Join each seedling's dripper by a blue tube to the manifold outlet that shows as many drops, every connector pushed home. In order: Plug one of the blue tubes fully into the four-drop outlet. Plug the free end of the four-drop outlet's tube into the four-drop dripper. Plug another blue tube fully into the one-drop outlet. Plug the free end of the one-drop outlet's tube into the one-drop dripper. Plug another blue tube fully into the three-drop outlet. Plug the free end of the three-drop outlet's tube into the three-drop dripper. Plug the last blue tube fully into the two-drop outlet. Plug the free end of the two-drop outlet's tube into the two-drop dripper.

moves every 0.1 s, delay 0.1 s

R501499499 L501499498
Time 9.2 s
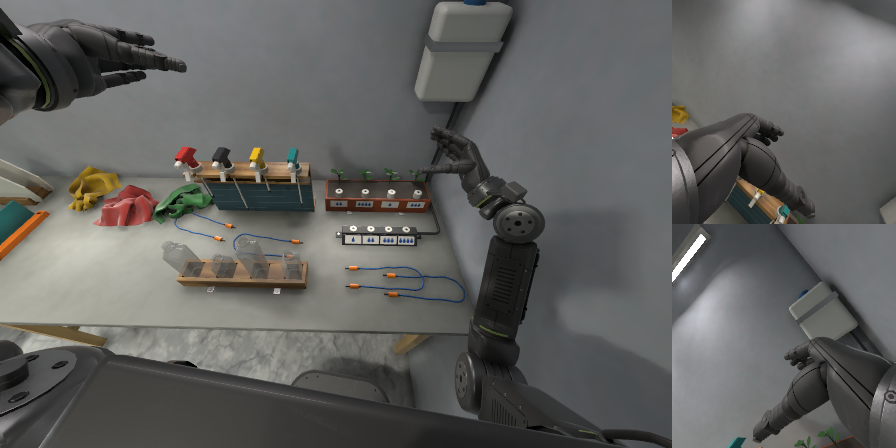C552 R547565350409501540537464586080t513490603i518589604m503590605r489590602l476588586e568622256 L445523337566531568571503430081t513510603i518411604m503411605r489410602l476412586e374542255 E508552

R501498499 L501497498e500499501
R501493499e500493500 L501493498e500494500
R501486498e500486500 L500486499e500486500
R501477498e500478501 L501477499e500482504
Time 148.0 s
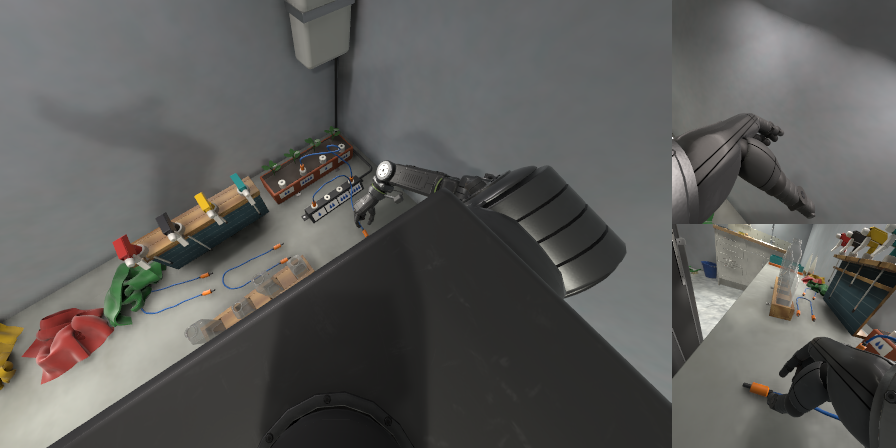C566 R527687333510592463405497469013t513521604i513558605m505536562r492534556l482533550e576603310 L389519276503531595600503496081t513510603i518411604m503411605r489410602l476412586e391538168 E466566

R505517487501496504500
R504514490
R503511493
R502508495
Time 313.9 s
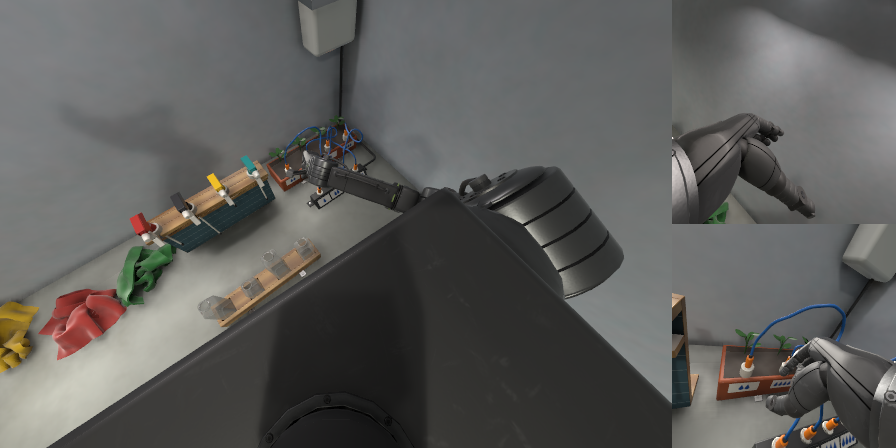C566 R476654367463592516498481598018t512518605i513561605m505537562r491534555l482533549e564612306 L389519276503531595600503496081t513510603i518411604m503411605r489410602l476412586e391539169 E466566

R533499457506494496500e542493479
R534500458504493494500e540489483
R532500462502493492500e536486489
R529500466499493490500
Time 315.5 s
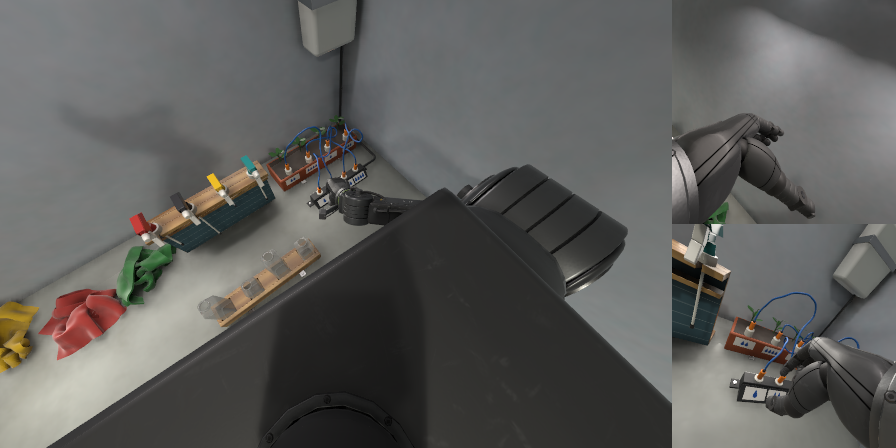C566 R495654344475595517480478596018t512518605i513561605m505537562r491534555l482533549e584605299 L389519276503531595600503496081t513510603i518411604m503411605r489410602l476412586e391539169 E466566

hold
hold
hold
hold
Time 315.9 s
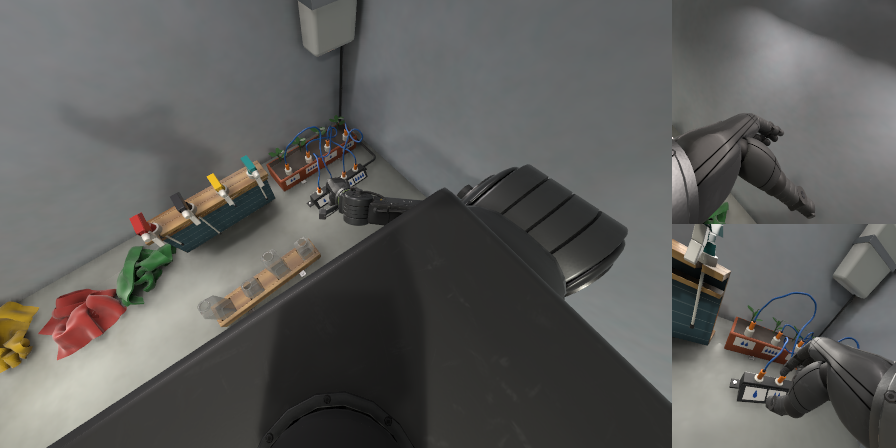C566 R495654344475595517480478596018t512518605i513561605m505537562r491534555l482533550e584605299 L389519276503531595600503496081t513510603i518411604m503411605r489410602l476412586e391539169 E466566

done
